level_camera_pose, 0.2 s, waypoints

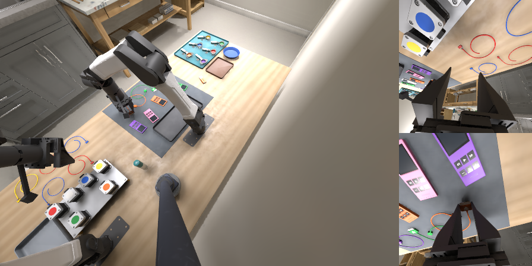R -366 596 397, -7 99 8, -77 0 -64, 25. L -524 512 116, 2 91 40, -100 1 2, 60. Camera 1423, 0 91 42, 100 0 0
R409649349493599508423500436025 L369628279502591540400501502060

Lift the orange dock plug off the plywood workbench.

R404648346496600509404499471015
